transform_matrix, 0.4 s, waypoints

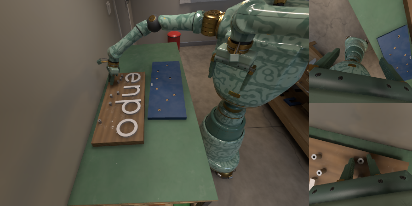R 456 -702 59, 37 -12 -92, -35 -94 -2, 34. L 348 -16 333, 0 0 -100, 0 -100 0, 110. Base. Camera 842 97 698, -48 -49 -73, -66 75 -6
right matrix: 0.863 -0.347 0.368 0.456 -0.325 -0.938 -0.121 -0.702 0.387 -0.015 -0.922 0.059; gripper: 0.034
left matrix: 1.000 0.000 -0.001 0.348 0.000 -1.000 0.000 -0.016 -0.001 0.000 -1.000 0.333; gripper: 0.110
base: 0.000 0.000 0.000

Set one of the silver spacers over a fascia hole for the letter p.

right matrix: 0.863 -0.346 0.368 0.456 -0.324 -0.938 -0.121 -0.701 0.387 -0.015 -0.922 0.059; gripper: 0.000
left matrix: 1.000 0.000 0.000 0.348 0.000 -1.000 0.000 -0.016 0.000 0.000 -1.000 0.333
base: 0.000 0.000 0.001
